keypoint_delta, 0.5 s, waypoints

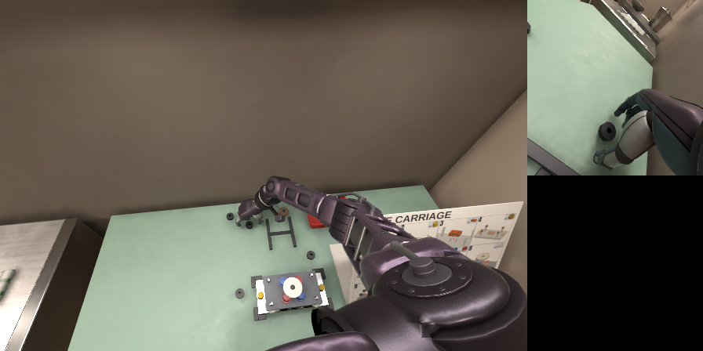R -50 737 378, 0 100 -1, -99 0 -12, 39, tips 13 3 104, 13 74 105, 5 37 63, -8 33 55, -18 32 50. Base. Camera 759, 0 78 62, 100 0 0

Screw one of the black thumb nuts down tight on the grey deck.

R500509499496499502505500503t500500500i500500500m500500500r500500500l500500500 B500500500
